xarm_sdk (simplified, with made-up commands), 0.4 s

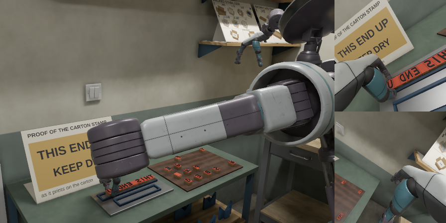R 561 -387 1368, 0 0 -100, 100 0 0, 119, tips 21 -14 152, 30 130 154, 6 130 155. L 636 424 860, 0 0 -100, -100 -3 0, 19, tips 21 -29 154, 23 -82 155, 9 -56 79. Base. Camera -314 978 1500, 72 -65 -26, -66 -75 4
right.set_servo_cartesian([561.1, -386.8, 1368.4, 179.9, -0.1, 90.1])
right.set_gripper_position(850)
right.move_thumb(21.3, -13.6, 151.9)
right.move_index(29.9, 129.6, 153.6)
right.move_middle(5.7, 130.2, 154.5)
left.set_servo_cartesian([635.8, 424.2, 859.7, -179.9, -0.1, -88.2])
left.set_gripper_position(138)
left.move_thumb(21.3, -29.3, 153.5)
left.move_index(22.8, -82.3, 155.2)
left.move_middle(9.1, -55.5, 78.6)
base.move(0.0, 0.0, 0.0)

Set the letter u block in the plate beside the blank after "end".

right.set_servo_cartesian([561.4, -386.7, 1368.3, 179.9, -0.1, 90.1])
left.set_servo_cartesian([635.8, 401.9, 891.6, -180.1, 0.1, -93.1])
left.set_gripper_position(222)
left.move_thumb(21.3, -21.7, 153.5)
left.move_index(21.8, -93.6, 154.3)
left.move_middle(9.1, -53.3, 88.5)
base.move(-0.1, -0.2, 0.0)
